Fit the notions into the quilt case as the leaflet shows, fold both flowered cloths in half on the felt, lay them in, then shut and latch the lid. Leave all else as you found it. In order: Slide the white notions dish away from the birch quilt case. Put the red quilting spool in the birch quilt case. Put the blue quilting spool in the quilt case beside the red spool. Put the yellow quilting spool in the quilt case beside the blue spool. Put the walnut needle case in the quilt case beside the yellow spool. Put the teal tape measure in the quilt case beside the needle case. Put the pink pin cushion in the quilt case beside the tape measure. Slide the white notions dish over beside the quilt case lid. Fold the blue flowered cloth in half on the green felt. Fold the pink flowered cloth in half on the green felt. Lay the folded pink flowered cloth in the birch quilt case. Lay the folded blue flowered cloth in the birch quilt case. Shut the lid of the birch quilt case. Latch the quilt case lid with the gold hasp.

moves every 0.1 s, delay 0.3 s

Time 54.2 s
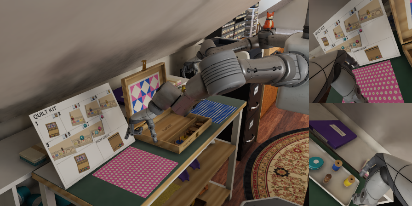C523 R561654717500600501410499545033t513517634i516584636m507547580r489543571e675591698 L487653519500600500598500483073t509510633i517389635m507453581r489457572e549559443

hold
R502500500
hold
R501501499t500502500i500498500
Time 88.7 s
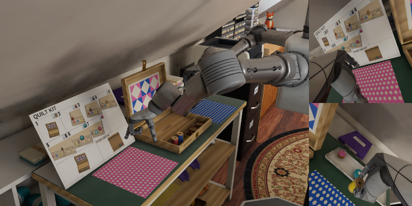C523 R556656668500600500412499547013t515530634i517570635m507549568r489546560e661585696 L487653519500600500599500483073t509510633i517389635m507453581r489457572e549559443

R497502443499496500500t501514496e455513477
R495502443500496500500t500514496e452512473
R493502443500496500500t500514496e451512469
R492502443500496500500t500514496e451509466
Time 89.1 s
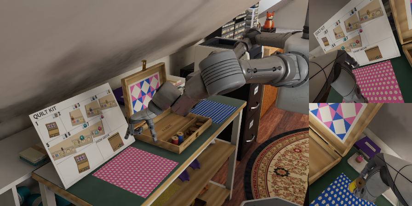C523 R556656644500600500409500542013t515530634i517570635m507549567r489546560e650588691 L487653519500600500599500483073t509510633i517389635m507453581r489457572e549559443

R490502444499496500500t500514496
R489502445499496500500t500514496
R488502444500497500500t500514496
R488501444500497500500t500514496e457507453
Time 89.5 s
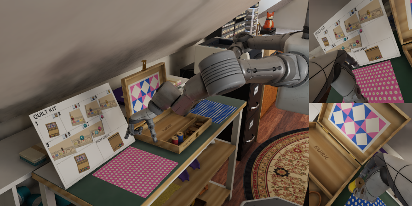C523 R552657620500600500407500537013t515530634i517570635m507549567r489546560e633592682 L487653519500600500599500483073t509510633i517389635m507453581r489457572e549559443

R488501444500496500500t500514496e460504451
R489502445500496500500t500514496e464504450
R489502445500496501500t500514496e468506449
R489501447499496501500t500514497e472506449
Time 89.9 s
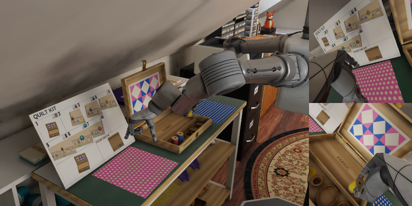C523 R546657596500600500406500533013t515530634i517570635m507549567r489546560e616596667 L487653519500600500599500483073t509510633i517389635m507453581r489457572e550559443

R492501457t500514497e479505457
R495501470499498501500t500514496
R498500485t500514496
Rt500514496
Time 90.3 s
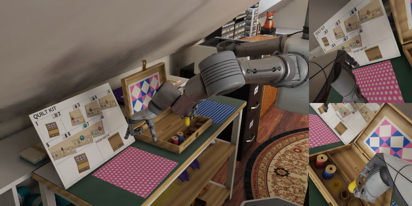C523 R540658573501600500404500527013t515530634i517570635m507549567r489546560e604597649 L487653519500600500599500483073t509510633i517389635m507453581r489457572e549559443

R502500501500500500500t500514496
Rt500514496
Rt500514496
R502502500t500514496
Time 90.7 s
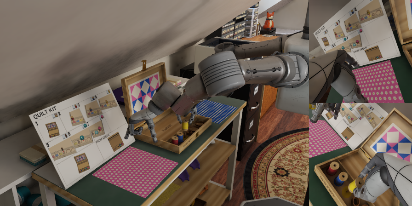C523 R537658565500600500403500526013t515530634i517570635m507549567r489546560e601598642 L487653519500600500599500483073t509510633i517389635m507453581r489457572e549559443

R502509501t500514496
R503516502t500514496
R503519502t500514496
R502519501t500514496
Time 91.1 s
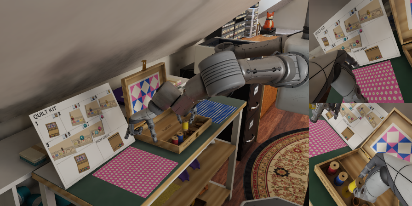C523 R537658565500600500403500526013t515530634i517570635m507549567r489546560e601598642 L487653519500600500599500483073t509510633i517389635m507453581r489457572e549559443

R502517500t500514496
R502515500t500514496
R502509500t500514496e497504490
R502504500t500514496
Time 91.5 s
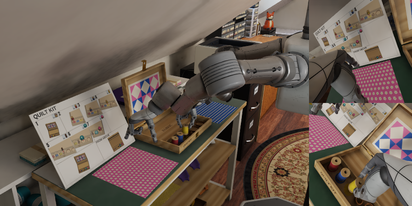C523 R538665566500600500403500526013t515530634i517570635m507549567r489546560e602602642 L487653519500600500599500483073t509510633i517389635m507453581r489457572e549559443

Rt500514497
Rt500514497
Rt500511497i501489497
R502501501t500504499i500496499
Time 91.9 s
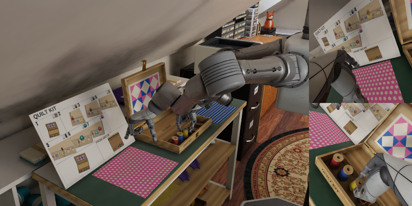C523 R538669565500600500403500526013t515530634i517570635m507549567r489546560e602604641 L487653519500600500599500483073t509510633i517389635m507453581r489457572e549559443

R502502501t500500499i500501500
R502502500t500499500
Ri501501500
Rt500499500
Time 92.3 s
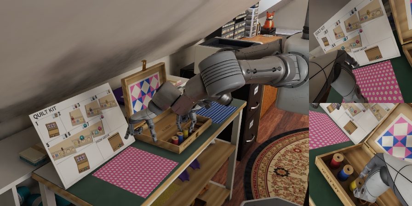C523 R538669565500600500403500526014t515530634i517570635m507549567r489546560e602604641 L487653519500600500599500483073t509510633i517389635m507453581r489457572e549559443

R502498501t500498500i500503500
R502488501t500497500
R502478503m500499502r500499502
R506476518500501500500i500501500m500499506r500499505
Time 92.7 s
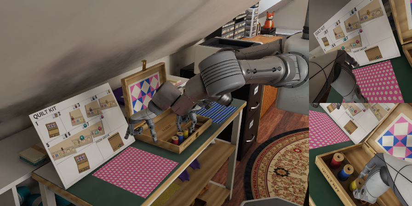C523 R538670565500600500403500526017t515528634i518572636m507549567r489546560e602605641 L487653519500600500599500483073t509510633i517389635m507453581r489457572e549559443

R510481536i499501500m500499509r500499506e508486525
R513489550500502500500m500499508r500499506e516489535
R515496555m500500506r500499505e521493537
R515500556500502500500m500500502r500499504e524496536
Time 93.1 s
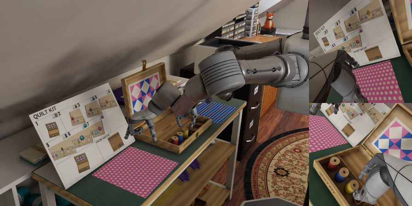C523 R538662568500600500403500526020t514525634i517575636m507547570r489545562e603601644 L487653519500600500599500483073t509510633i517389635m507453581r489457572e549559443

R514501556501502500500m500500502r500499503e525495534
R514500556501502500500m500500502e527495532
R515500556500502499500e529496530
R515500556e530494528
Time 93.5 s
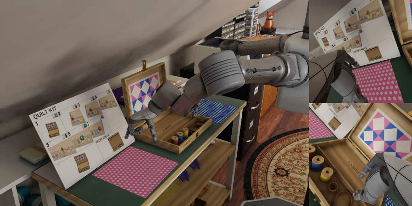C523 R544659590500600499404500528020t514525634i516576636m507547578r489544570e613597663 L487653520500600500598500483073t509510633i517389635m507453581r489457572e549559443

R514501556500502500500e530491526
R512500557
R511500557501502500500
R509501557500503500500
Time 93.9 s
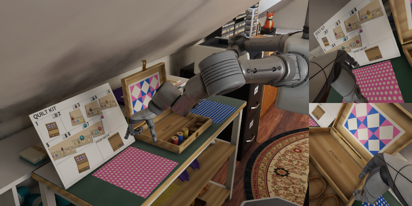C523 R550659613500600500405500531020t514525634i516576636m507547580r489543571e629594679 L487653519500600500599500483073t509510633i517389635m507453581r489457572e549559443

R506502557500503500500e523491513
R504502558500502500500
R502501558500502500500
R500502557500503500500
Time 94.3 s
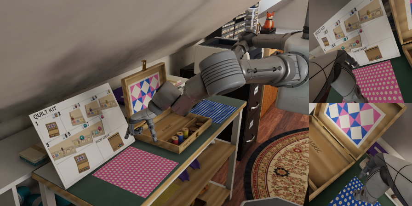C523 R554659637500600500406500534020t514525634i516576636m507547580r489543571e647590690 L487653519500600500599500483073t509510633i517389635m507453581r489457572e550559443

R498503557e504493502
R496503557501502500500
R495502557501503501500
R495503556500503501500
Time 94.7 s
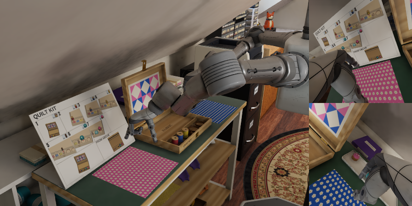C523 R555660662500600500407500537020t514525634i516576636m507547580r489543571e659586695 L487653519500600500599500483073t509510633i517389635m507453581r489457572e550559443

R495503554500503501500
R496502543
R498501530501502500500e483500495
R500501516501501500500e483501495
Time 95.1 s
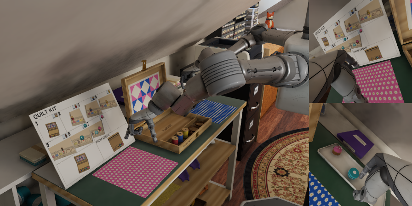C523 R553661686500600500408500540020t514525634i516576636m507547580r489543571e663583696 L487653519500600500599500483073t509510633i517389635m507453581r489457572e550559443

Re484501495
hold
hold
hold
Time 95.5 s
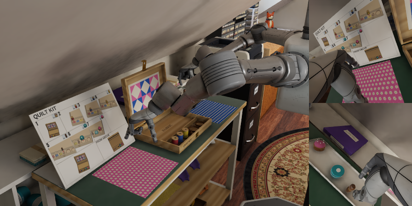C523 R552661700500600500409500542020t514525634i516576636m507547580r489543571e663582696 L487653519500600500599500483073t509510633i517389635m507453581r489457572e550559443

hold
hold
hold
hold
R501512499t501503500i500496500
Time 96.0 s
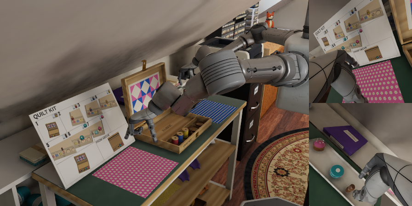C523 R552661700500600500409500542020t514525634i516576636m507547580r489543571e663582696 L487653519500600500599500483073t509510633i517389635m507453581r489457572e549559443

R500522498t501505500i500495500
R500526499i500494500
R501523500t501504500i500494500
R502514500t500503500i500494500
Rt500503500i500494500
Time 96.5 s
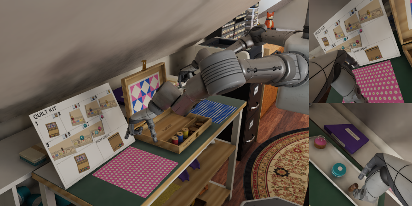C523 R551667699500600500409500542015t515529634i516572636m507547580r489543571e662585696 L487653519500600500599500483073t509510633i517389635m507453581r489457572e549559443

Rt501503500i501494500
R502501500t501504500i501494500
Rt500501500i500497499
Rt501506498i501493497m500500499r500500499
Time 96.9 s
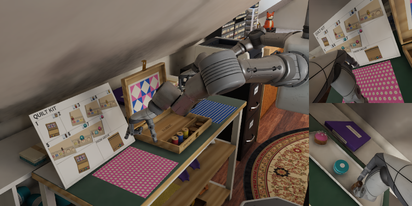C523 R551671699500600500409500542008t516532634i517565636m507547580r489543571e661589695 L487653519500600500599500483073t509510633i517389635m507453581r489457572e549559443

Rt501512496i502488495m500500496r500500497
R502499500t501515495i502486495
R502489499t501514496i502487496m500500496r500500497
R502477498t501514496m500500497r500500497
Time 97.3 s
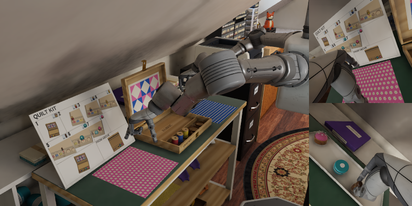C523 R551671699500600500409500542006t516533634i517562635m507547580r489543571e661589695 L487653519500600500599500483073t509510633i517389635m507453581r489457572e549559443

R503465492t501514496m500500497r500500497e488479499
R504461483t501514496i502487495m500500497r500500497e490475498
R506473467t501514496m500500497r500501497
R507489453t501514496m500500497r500501497
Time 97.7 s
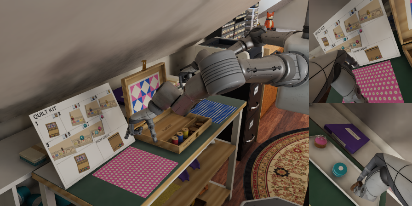C523 R551665698500600500409500542005t516534634i517562636m507547575r489543566e662586696 L487653519500600500599500483073t509510633i517389635m507453581r489457572e549559443

R509502445t501514496m500500497r500501497
R509502445t501514496m500500497r500501498
R509503444t501514496m500501497e473511491
R507502444t501514496r500502499e468508489
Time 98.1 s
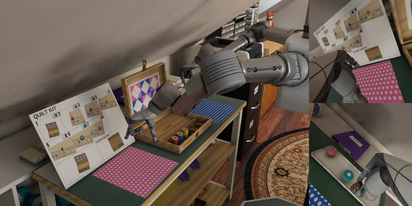C523 R553655683500600501409499542005t516534634i517562635m507547571r489544563e663580697 L487653519500600500599500483073t509510633i517389635m507453581r489457572e549559443

R505502444t501514496
R504502445t501514496
R503502445t501514496
R501502445t501514496e455513477
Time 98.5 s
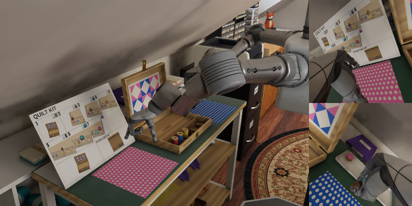C523 R555656659500600501409499542006t516534634i517562635m507548568r489546561e658583695 L487653519500600500598500483073t509510633i517389635m507453581r489457572e550559443

R499502445t501514496e453510474
R497502445e452512470
R495502445e451511466
R493502445e451510462
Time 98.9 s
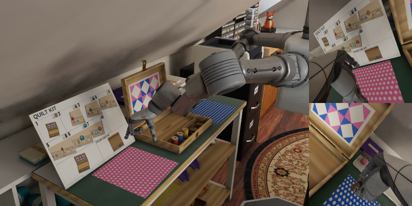C523 R555656636500600500409500542006t516534634i517562635m507548568r489547560e646588690 L487653519500600500599500483073t509510633i517389635m507453581r489457572e550559443

R492502445e453511459
R492502445e456510457
R492502446
R492502446
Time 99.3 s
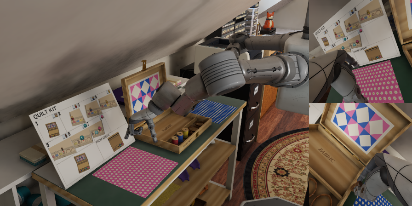C523 R551657613500600500409500542006t516534634i517562635m507548568r489547560e629592679 L487653519500600500599500483073t509510633i517389635m507453581r489457572e549559443

R492502446e464508449
R493502448
R495501458
R497501471
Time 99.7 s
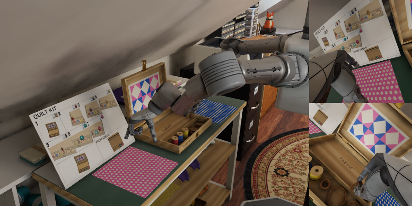C523 R547658590500600500409500542006t516534634i517562635m507548568r489547560e613596663 L487653519500600500599500483073t509510633i517389635m507453581r489457572e549559443

R499501486
hold
hold
hold
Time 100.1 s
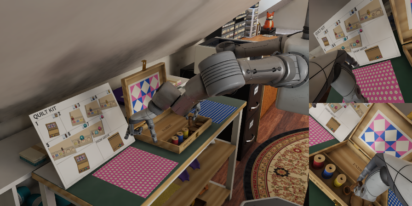C523 R544658574500600500409500542006t516534634i517562635m507548568r489547560e603598647 L487653519500600500599500483073t509510633i517389635m507453581r489457572e549559443

R502500500
hold
hold
R502500501
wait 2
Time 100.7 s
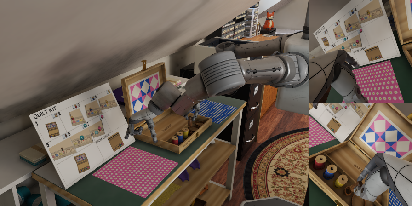C523 R543658574500600500409500542006t516534634i517562635m507548568r489547560e603598647 L487653519500600500599500483073t509510633i517389635m507453581r489457572e549559443

R502500500
hold
R501504500
R500512501
R500519501
R501521501e498511490
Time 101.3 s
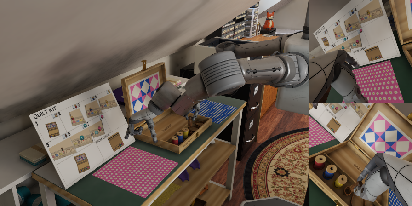C523 R543658574500600500409500542006t516534634i517562635m507548568r489547560e603598647 L487653519500600500599500483073t509510633i517389635m507453581r489457572e549559443

R502520500e498509490
R502516500
R502511500
hold
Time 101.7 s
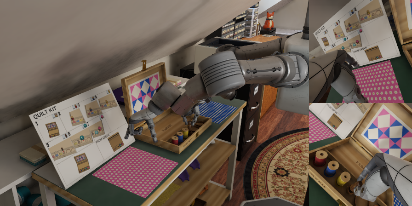C523 R543665574500600500409500542006t516534634i517562635m507548568r489547560e603601646 L487653519500600500599500483073t509510633i517389635m507453581r489457572e549559443

R502502501
hold
hold
R502501500t501507498i501494498
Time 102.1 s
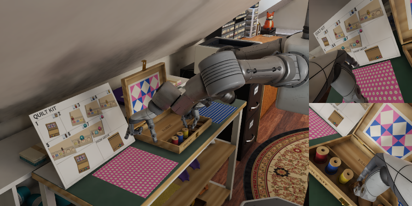C523 R543669574500600500409500542006t516534634i517562635m507548568r489547560e604604645 L487653519500600500599500483073t509510633i517389635m507453581r489457572e549559443

R502502500t500501500i500499500
Rt500499500i500501500
Rt500499500
Rt500499500
R501499500t500499500i500501500
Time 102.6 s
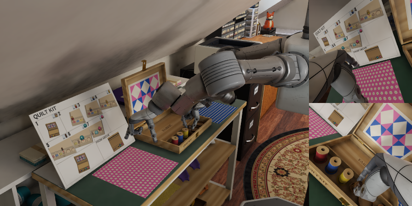C523 R543670574500600500409500542007t516533634i517563636m507548568r489547560e604604645 L487653519500600500599500483073t509510633i517389635m507453581r489457572e549559443

R501489500t499495500i499505500m500500501
R502479503t499492500i499512500m500500502r500498505
R505476517500498500500t498490500i499513500m500499508r500497507
R508480533500496500500t498489500i500513500m500499505r500497507e510483527
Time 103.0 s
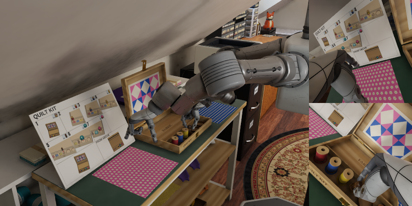C523 R543669574500600500409500542010t515531634i517565636m507548568r489547560e604604645 L487653519500600500599500483073t509510633i517389635m507453581r489457572e549559443

R510488546500495500500t498489500i500511500m499499508r500499506e518486536
R511495552500495500500t498489500i500511500m499500506e524489539
R511500554500494500500t499492500i500509500e528490539
R511500554500494500500r500500501
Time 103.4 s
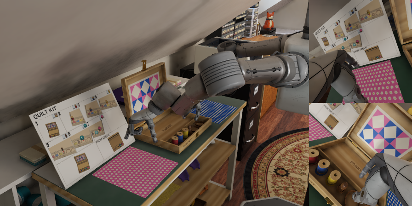C523 R545660583500600500408500539029t513518634i516580636m507547574r489543568e607598653 L487653519500600500598500483073t509510633i517389635m507453581r489457572e549559443

R511500553500494500500t500499500
R510500553500494499500t500501500
R509500554500494500500e531489526
R507500555500494500500e530487523
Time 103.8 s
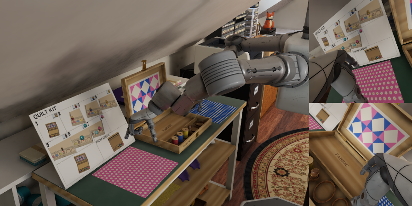C523 R549659605499600500405500531044t512509634i516591636m506547580r489543571e621593672 L487653519500600500599500483073t509510633i517389635m507453581r489457572e549559443

R504502555500493500500e528488519
R501503555500493500500e523489514
R497503555500493500500e518489510
R494503554500493500500e509489505
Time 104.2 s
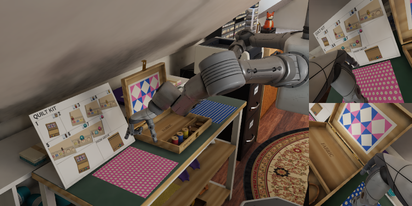C523 R552659628500600500402500522043t512510634i516591636m506547580r489543571e639589686 L487653519500600500599500483073t509510633i517389635m507453581r489457572e550559443

R490503553500493500500e503490502
R487504552500492500500e494488498
R484505552500492500500e485489495
R482505550500492501500e478487492
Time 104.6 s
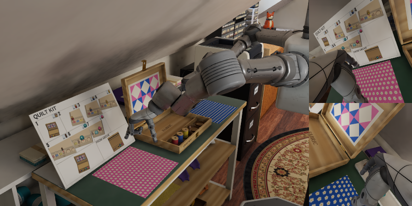C523 R550660651500600500401500511043t512510634i516591636m506547580r489543571e652583693 L487653519500600500599500483073t509510633i517389635m507453581r489457572e550559443

R482507549500492501500
R482505546500493501500
R487504536501494500500
R491501525501496501500
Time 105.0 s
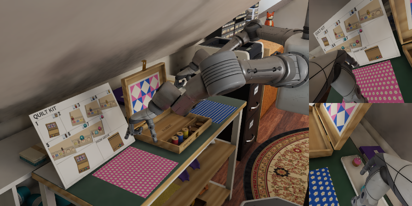C523 R543662673501600499400501499043t512510634i516591636m506547580r489543571e652577693 L487653519500600500599500483073t509510633i517389635m507453581r489457572e550559443

R497501512
R501501503
hold
hold
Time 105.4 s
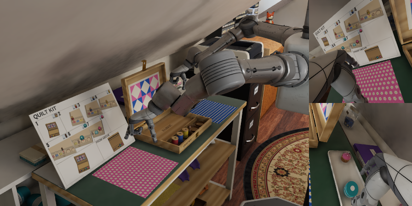C523 R537664687500600499400500491043t512510634i516591636m506547580r489543571e645571690 L487653519500600500599500483073t509510633i517389635m507453581r489457572e549559443

hold
hold
R503502499
hold
